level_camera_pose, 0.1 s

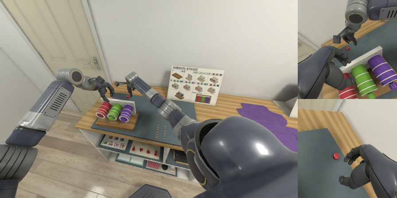R -152 531 647, 0 100 0, -30 0 95, 40, tips 15 19 125, 24 74 125, 6 75 125, -10 40 66, -22 39 59. L -234 398 446, 17 98 -4, -20 0 -98, 38, tips 15 -21 124, 23 -74 126, 6 -74 125, -10 -41 66, -22 -39 60. Base. Head -33 42. Camera 634, 0 67 74, 100 0 0
R462633412500600500470500595040t500500500i500500500m500500500r500500500l500500500 L442600362517598496480500402038t500500500i500500500m500500500r500500500l500500500 B500500500 E500500

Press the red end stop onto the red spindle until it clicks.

R462632411500600500470500595040 L442599361517598496480500402038i500499500l501500499 B515501500
